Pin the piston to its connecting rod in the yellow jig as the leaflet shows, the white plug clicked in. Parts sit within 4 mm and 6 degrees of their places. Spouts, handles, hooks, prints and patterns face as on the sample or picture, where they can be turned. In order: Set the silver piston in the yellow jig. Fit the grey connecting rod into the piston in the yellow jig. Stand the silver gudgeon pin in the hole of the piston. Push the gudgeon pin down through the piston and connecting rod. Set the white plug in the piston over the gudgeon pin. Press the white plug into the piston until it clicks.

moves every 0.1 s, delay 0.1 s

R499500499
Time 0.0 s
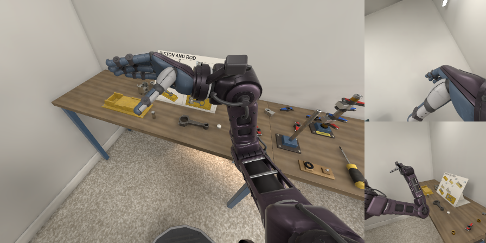C545 R471528300416518449446461575080t513490603i518589604m503590605r489590602l476588586e545593304

hold
Ri501500500r500491501l500498501
Rm501500500r500464495l502480506
Ri502500500m502500500r502447473l505455497
Rr502457456l506449473
Rl503469461
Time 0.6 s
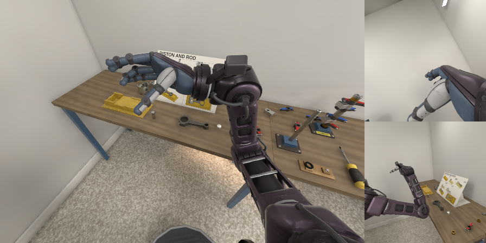C545 R472528300416518449446461575080t513490603i519589604m504590605r489552596l478565591e545593304

Rl502490471
Rr500500495
Rr500501496l501500495
hold
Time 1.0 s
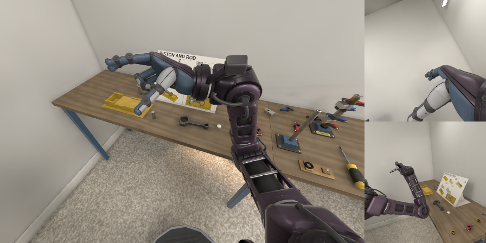C545 R472528300416518449446461575080t513489603i520589604m505590605r491533559l482532554e545594304

R498498497497498501500
R497495494493495502500r500500499l500500499e500499501
R497492491488491503500e501497502
R497489488483487504500e502496502
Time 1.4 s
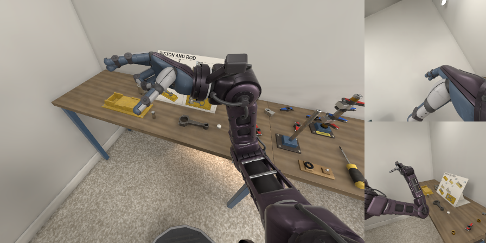C545 R471527299417515446445463575080t513489603i520589604m505590605r491534556l482533550e545594304

R498485486477483505500e501496502
R499481486471479506500e501496502
R500476489464476506500e501495503
R502473494458473505500e501495503
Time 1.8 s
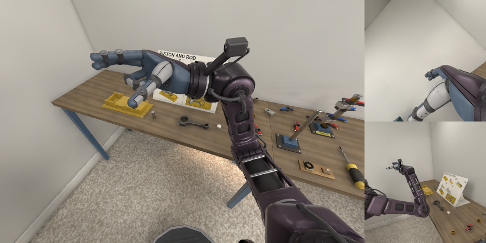C545 R471521294430492429431480570080t513489603i520589604m505590605r491533556l482533550e545592305

R503470501452470504500e501494503
R504468511445468503500e502493503
R503468524439466502500e502493504
R500471538434465500500e501493504
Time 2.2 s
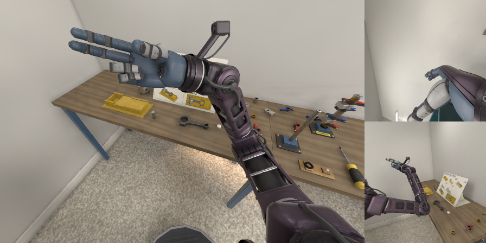C545 R474509294461443428409511541080t513489603i520589604m505590605r491533556l482533550e546590307

R495478552428464499500e501492504
R489489565423463499500e502491504
R482505575419464498500
R473523582415465498500
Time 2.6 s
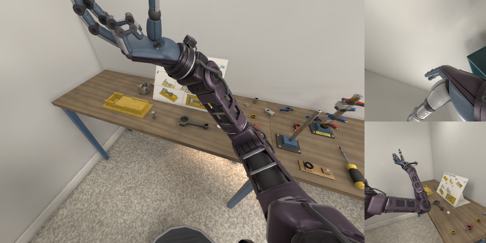C545 R474499314481402491405520478080t513489603i520589604m505590605r491533556l482533550e546587308

R462545582411467497500
R449569575407471496500
R437596562404476493500
R431616541406484488500e484473513
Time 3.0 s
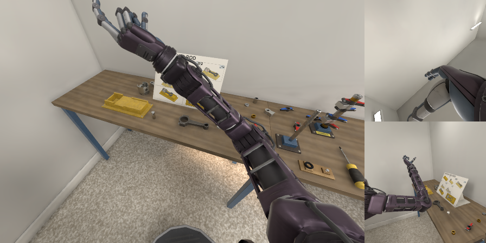C545 R460515348463446576425470442080t513489603i520589604m505590605r491533556l482533550e546582310

R437624520416494483500e478467514
R454620506430505478500e477463513
R477612501442514475500e475462511
R499600501452521475500e478463508
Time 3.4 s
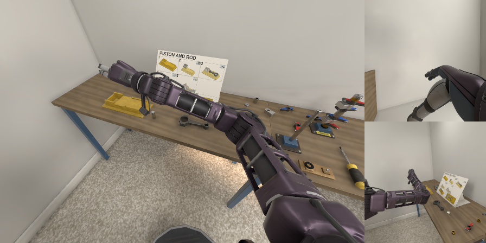C545 R437563360454548574420441490080t513489603i520589604m505590605r491533556l482533550e538572315

R519588505460528475500e477464506
R536572511469533476500e478466504
R548556516477537478500e481467502
R555539518484539480500e483468501
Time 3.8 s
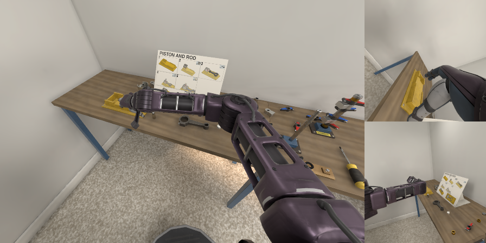C545 R443599361497590543413477543080t513489603i520589604m505590605r491533556l482533550e530559317

R558524519490539483500
R557511519495538485500
R554502518499535487500
R549494517502532489500
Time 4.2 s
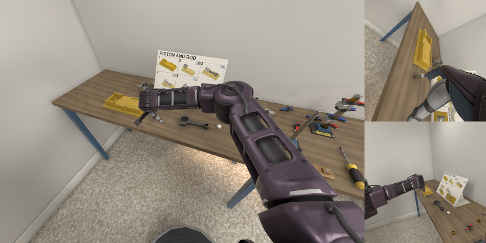C545 R466611368534592519444504583080t513489603i520589604m505590605r491533556l482533550e526551317

R543489514504527491500
R535488511505522493500
R527489508505517495500
R518491505504513496500e484466495
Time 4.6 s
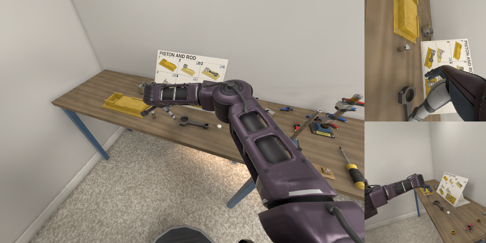C545 R484608374550587506479505598080t513489603i520589604m505590605r491533556l482533550e525550317

R510494502503507498500e478458494
R504494501
hold
hold
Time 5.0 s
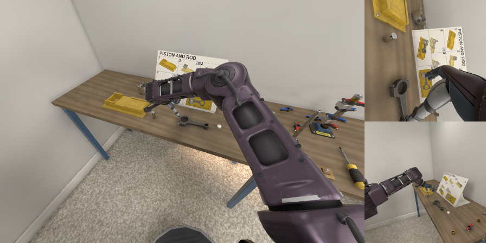C545 R489605376553585504491501600080t513489603i520589604m505590605r491533556l482533550e521539316

hold
hold
hold
R499499498
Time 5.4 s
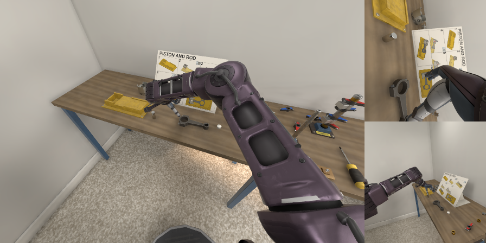C545 R489606375553585504490501600080t513489603i520589604m505590605r491533556l482533550e520539316

R499499498
R499498498
hold
R499499498
hold
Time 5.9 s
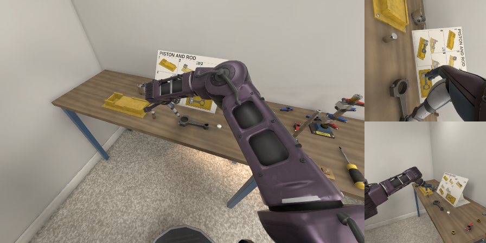C545 R489605375553585504490501600080t513489603i520589604m505590605r491533556l482533550e520539316

hold
B501501499
B502505497
B504511495
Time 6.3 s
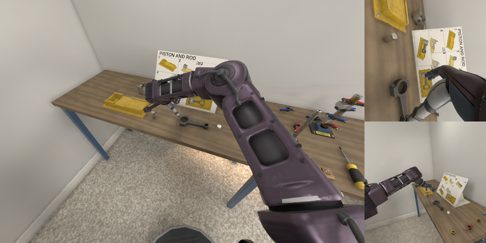C545 R489605375553585504490501600080t513489603i520589604m505590605r491533556l482533550e520539316

B506517492
B509523489
B511528487
B514533484
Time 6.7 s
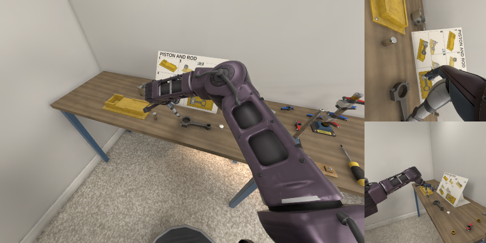C545 R489605375553585504490501600080t513489603i520589604m505590605r491533556l482533550e521539316

B516538482
B518543479
B519547477
B521551475
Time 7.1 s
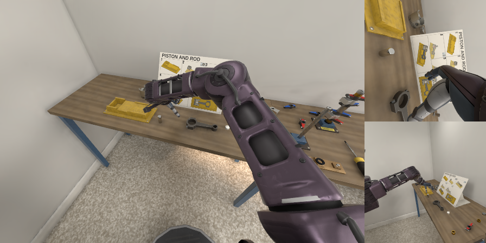C545 R489605375553585504490501600080t513489603i520589604m505590605r491533556l482533550e522539315

B522555473
B524558472
B526562470
B528565469
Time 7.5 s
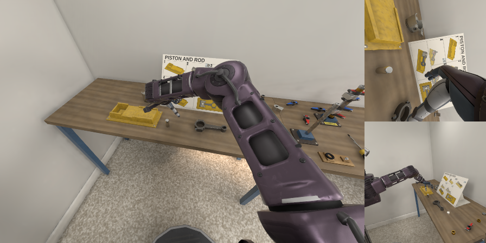C545 R489605375553585504490501600080t513489603i520589604m505590605r491533556l482533550e522539315

B529567467
B529568466
B530570465
B530571465
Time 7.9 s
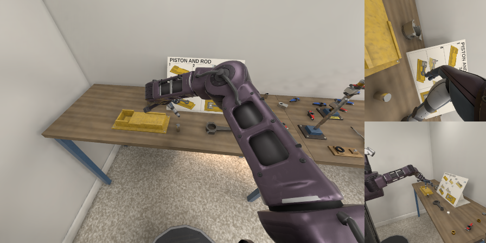C545 R489605375553585504490501600080t513489603i520589604m505590605r491533556l482533550e523539315

B531572465
B530572465
B530572465
B530571465
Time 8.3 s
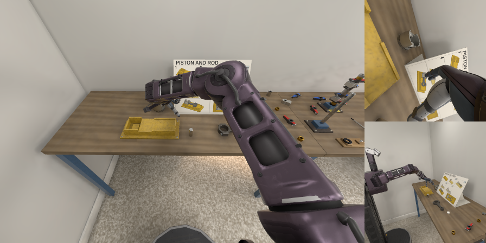C545 R489605375553585504490501600080t513489603i520589604m505590605r491533556l482533550e523539315

B531571465
B530570466
B528567468
B527565469
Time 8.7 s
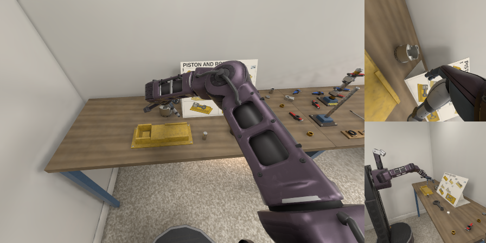C545 R489605375553585504490501600080t513489603i520589604m505590605r491533556l482533550e523539315

B526562470
B524558471
B523555473
B521551475
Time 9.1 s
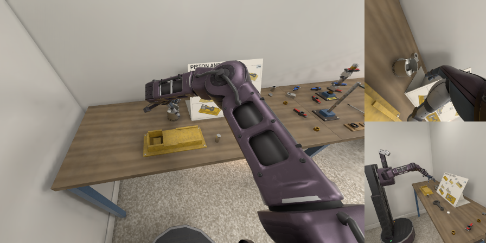C545 R489605375553585504490501600080t513489603i520589604m505590605r491533556l482533550e523539315

B520547477
B518543479
B515538482
B513533484
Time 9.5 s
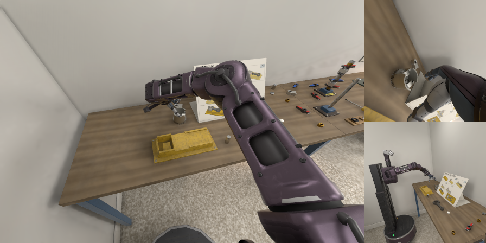C545 R489605375553585504490501600080t513489603i520589604m505590605r491533556l482533550e522539315

B511527486
B509522489
B507517492
B505512495
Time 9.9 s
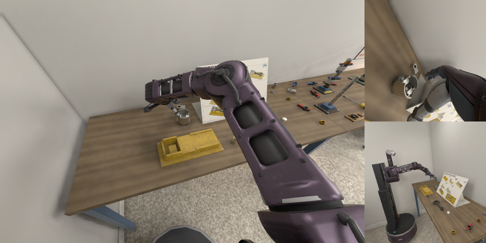C545 R489605375553585504490501600080t513489603i520589604m505590605r491533556l482533550e522539315

B502506497
hold
hold
hold
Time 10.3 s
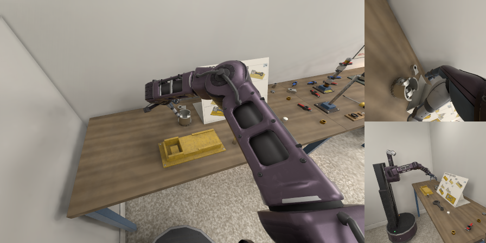C545 R489605375553585504490501600080t513489603i520589604m505590605r491533556l482533550e521539316

hold
hold
hold
hold
R501502503500501499500t500501500i500499500m500499500
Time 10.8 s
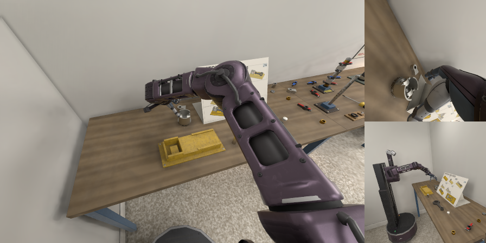C545 R489605375553585504490501600080t513489603i520589604m505590605r491533556l482533550e520539316

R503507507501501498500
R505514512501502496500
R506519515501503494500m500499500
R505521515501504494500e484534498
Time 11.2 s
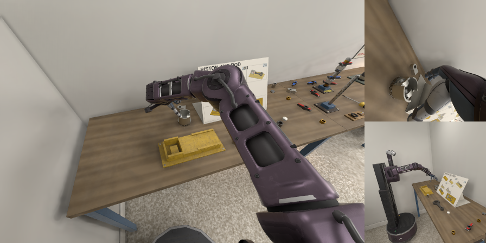C545 R490608378555584504492501600080t513491603i520588604m505589605r491533556l482533550e519543316

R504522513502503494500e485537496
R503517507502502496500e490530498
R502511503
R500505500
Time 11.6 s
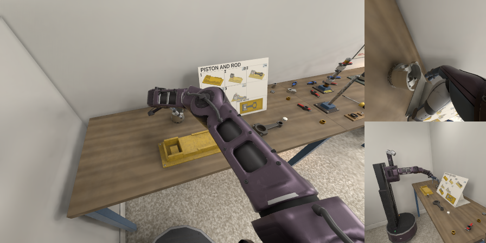C545 R492616383561579502496500600080t513490603i520588604m505588605r491533556l482533550e513555315

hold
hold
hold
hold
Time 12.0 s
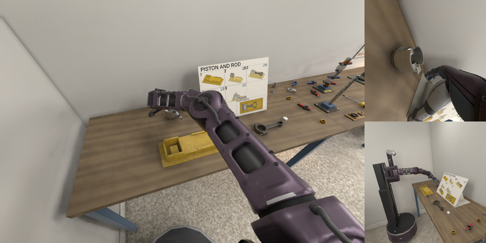C545 R492617383561579502496500600080t513490603i520588604m505588605r491533556l482533550e512557314

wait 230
B502502500
B510509501
B522519502
B533528503
B537531503
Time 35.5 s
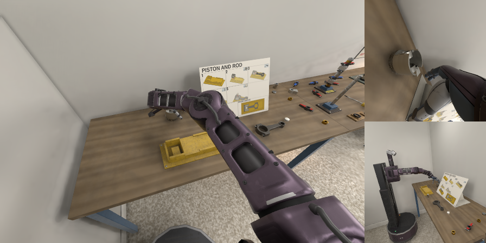C545 R492616384561579503496499600080t513490603i520588604m505588605r491533556l482533550e511557316

B533528503
B522519502
hold
hold
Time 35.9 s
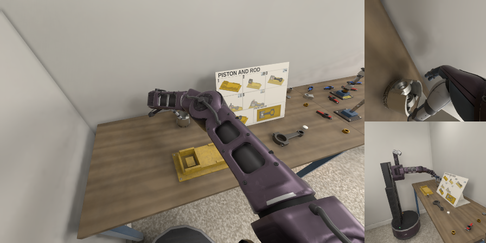C546 R493617382562579502496500600080t513490603i520588604m505588605r491533556l482533550e514556313

R504497496500500500500
hold
R498502501
hold
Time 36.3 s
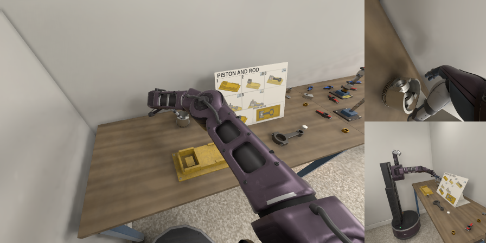C545 R492616383561579502496500600080t513490603i520588604m505588605r491533556l482533550e512556315

hold
hold
hold
hold
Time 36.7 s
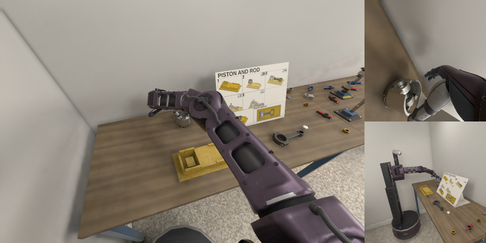C545 R492617383561579502496500600080t513490603i520588604m505588605r491533556l482533550e512557314

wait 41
R499502498
R498505497500501500500
R498511496e498515499
R499517496500502500500e499520496
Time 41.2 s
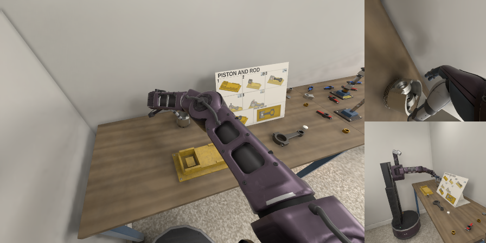C545 R492618383561579502497500600080t513490603i520588604m505588605r491533556l482533550e512557314

R502523497e498524496
R503525498e496524495
R503524498e497523495
R503521498e497520495
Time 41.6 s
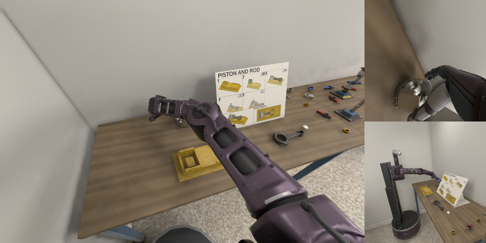C545 R493625382561579501499500600080t513490603i520588604m505588605r491533556l482533550e511565313

R503514499e499515496
R501508499
R500503499
hold
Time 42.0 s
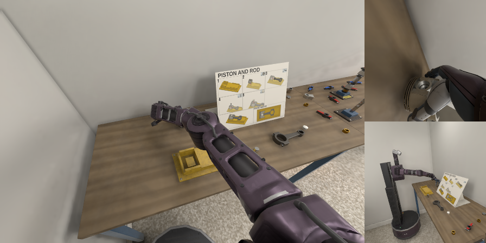C545 R494632382561579500499500600080t513490603i520588604m505588605r491533556l482533550e511571311

R500500499
hold
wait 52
Rt500509501i500493501m500495500
Ri500492501
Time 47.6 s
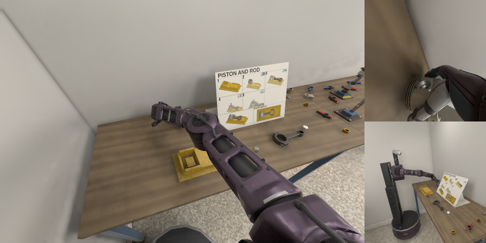C545 R494632382561579501499500600080t513491603i520588604m505588605r491533556l482533550e511572311

Rt500508501i500493501m500495500
Rt500501500i500495500m500495500
Ri500499500m500495500
Rt500504500m500499500
Rt500521501i500493501m500494500r500500498l500500499
Rt501536497i499484501m500486499l500500498
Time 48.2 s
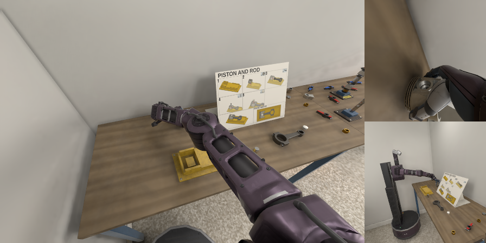C545 R494632382561579501499500600071t513497604i520580605m505581605r491533556l482533550e511572311

Rt502543493i499478500m500480498r500500497l501500498
Rm500479498l501500498
Rt502542492i498477499m500478497r500500498l501500498
Rr500500498
Rt503541492r500500498l500500498
hold
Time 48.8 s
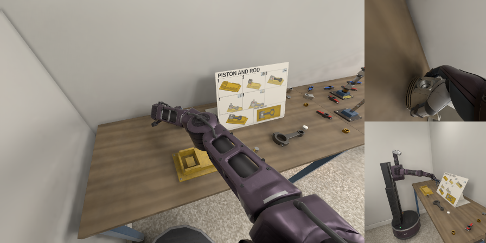C545 R494632382561579501499500600067t513501605i520579605m505581605r492533551l482533546e511572311

R499497499r500500498l500500498
R499493499e504500501
R500486498500500501500
R501479496500500503500r500501498l500501499
R502472493500499507500
